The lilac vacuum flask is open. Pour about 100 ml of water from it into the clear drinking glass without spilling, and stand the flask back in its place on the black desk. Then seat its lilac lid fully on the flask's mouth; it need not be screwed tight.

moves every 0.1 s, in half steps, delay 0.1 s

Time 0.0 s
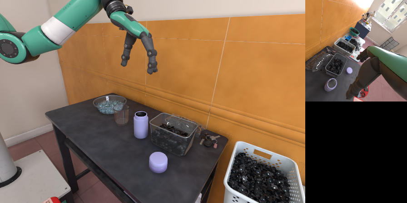C523 R486520382500600500577500436119t521486652i530630654m506630655

hold
R497506501501504496500t500506501i500494501m500494500
R492516503503508493500t500511501i500489501m500488500
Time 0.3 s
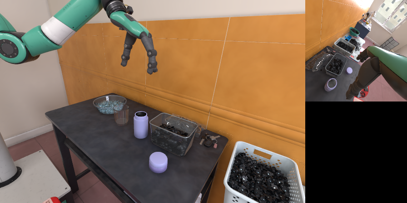C523 R485521382501600500576499435119t521488652i530628654m506629654

R484536509506518485500t500511501i500488500m500488500
R473556513509528478500t500505500i500496500m500495500
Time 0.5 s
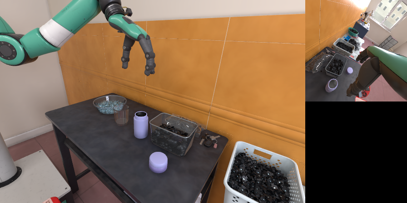C523 R485523382504600502574498432105t521495653i530620655m506621654

R465570518510532474500t500505500i500496500m500495500
R459578522512534470500m500498500
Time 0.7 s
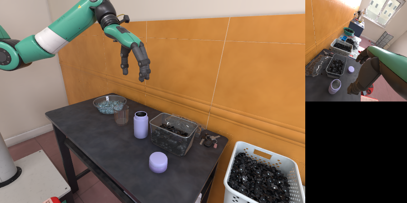C523 R481532385517598505562493422098t522499653i530617655m506618654

R454582523512536470500t500512501i500491501m500496500
R454582523512536470500t500503500i500499500m500499500
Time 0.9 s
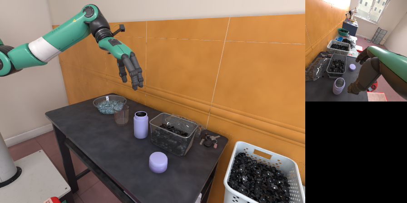C523 R476541387529595506550491414091t522503653i530613655m506616654

R459582522512534470500t500499500m500499500
R463582522514534471500
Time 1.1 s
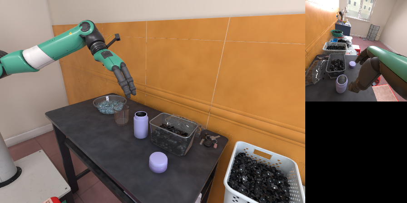C523 R473548389538592506540490409087t522506654i530612655m506615654

R470580521514536471500
R480576518511536472500
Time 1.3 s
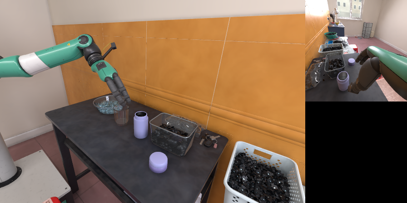C523 R469559392552586504522491403091t521503654i530614655m506615654

R492570514511534472500
R504564510513534473500
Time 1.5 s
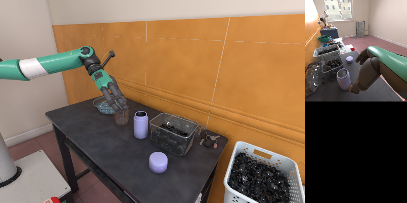C523 R468567394561579500508494401091t521502654i530614655m506615654

R512548507511528477500
R514530503507518483500
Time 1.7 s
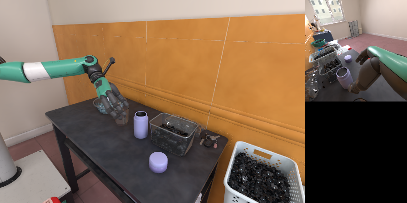C523 R469571394567574497499497400091t521502654i530614655m506615654

R509514499503510493500
R504504500503504499500
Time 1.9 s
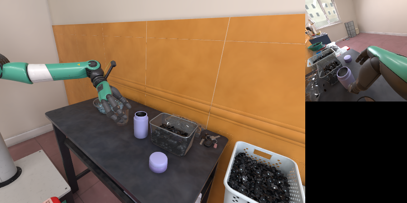C523 R471574394570571494492499400091t521502654i530614655m506615654

hold
hold
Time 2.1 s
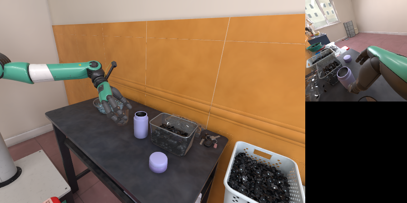C523 R471574394570571494492500400091t521502654i530614655m506615654

R513514501t500502500i500497500m500497500
R528528500t500504500i500496500m500495500
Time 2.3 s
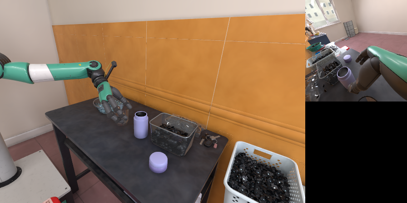C523 R472575394570571494492500400091t521503654i530613655m506614654

R544542498i500496500m500495500
R553550497t500504500i500497500m500496500
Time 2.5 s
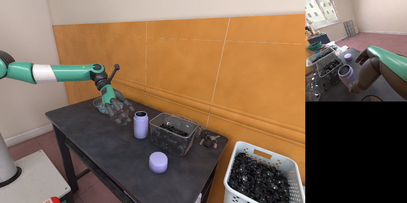C523 R477580394570571494492500400085t522505653i530610655m506610654

R546548497t500505500i500496500m500498500
R536536497t500501500i500499500
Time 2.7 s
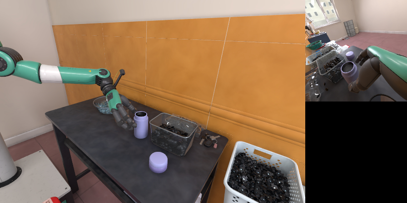C523 R482584394570571494492500400082t522507653i530609655m506609655

R524524499t500504500i500497500m500498500
R515514500t500499500i500501500m500499500
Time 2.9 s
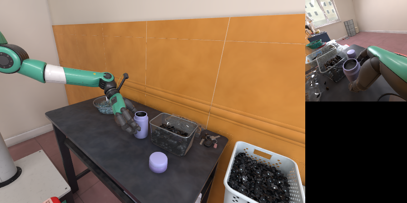C523 R486589394570571494492500400079t522509654i530608655m506608655

R507506498
Ri500501500m500501500
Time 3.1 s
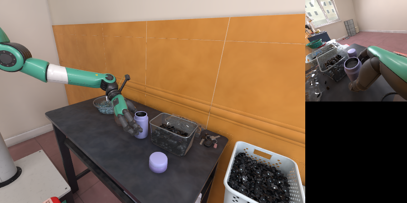C523 R487589393570571494492500400079t522509654i530608655m506608655

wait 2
Rt500502500i500498500m500497500
Rt500504500i500496500m500495500
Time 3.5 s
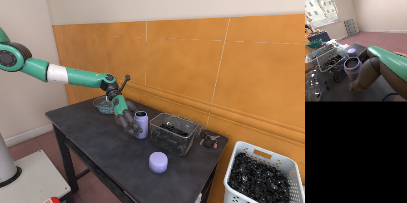C523 R487589393570571494492500400080t521508654i530608655m506608655

Ri500496500m500495500
Rt500504500i500495500m500495500
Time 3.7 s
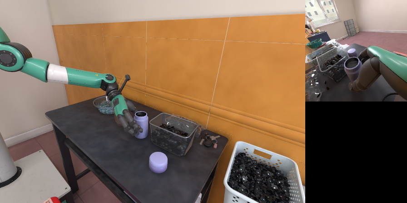C523 R487589393570571494492500400073t522511654i530605655m506604655

Rt500503500i500495500m500495500
Rt500504500i500495500m500495500
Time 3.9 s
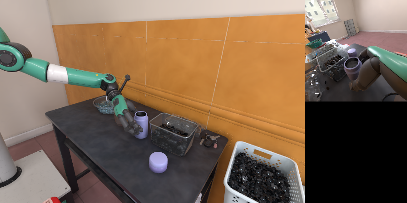C523 R487589393570571494492500400069t522512654i530603655m506602655

Rt500504500i500495500m500495500
Rt500504500i500495500m500495500
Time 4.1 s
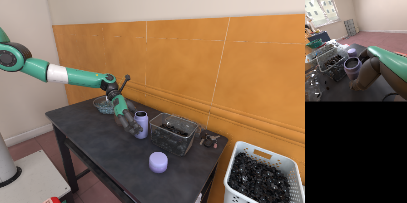C523 R487589393570571494492500400064t522514653i530599655m506599655

Rt500504500i500495500m500495500
R500500500i500497500m500498500
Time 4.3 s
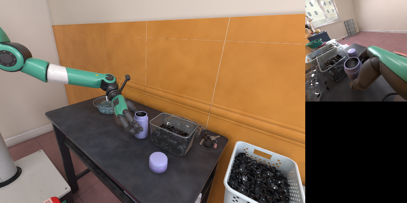C523 R487589393570571494492500400060t522516654i530597655m506596655

Rt501516498i500491499m500496499
Rt501528495i500484497m500492497
